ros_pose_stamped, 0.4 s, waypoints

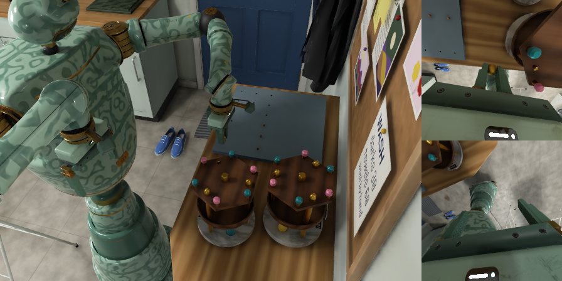R 273 -200 419, 0 0 -100, 0 -100 0, 110. L 426 171 238, 0 0 -100, 2 -100 0, 19. Base. Camera 744 -541 1016, -32 63 -71, 91 41 -5
right_pose: {position: {x: 0.2733, y: -0.2003, z: 0.4186}, orientation: {x: 1.000, y: 0.000, z: -0.001, w: 0.001}}
right_gripper: {position: 0.1100}
left_pose: {position: {x: 0.4260, y: 0.1714, z: 0.2377}, orientation: {x: -1.000, y: -0.009, z: 0.000, w: 0.002}}
left_gripper: {position: 0.0187}
base: {forward: 0.0000, left: 0.0000, turn_left: 0.000}

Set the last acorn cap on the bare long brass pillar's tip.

right_pose: {position: {x: 0.2733, y: -0.2003, z: 0.4186}, orientation: {x: 1.000, y: 0.000, z: 0.000, w: 0.000}}
left_pose: {position: {x: 0.4473, y: 0.0924, z: 0.2571}, orientation: {x: -1.000, y: -0.007, z: 0.000, w: -0.001}}
left_gripper: {position: 0.0000}
base: {forward: 0.0002, left: -0.0003, turn_left: 0.000}
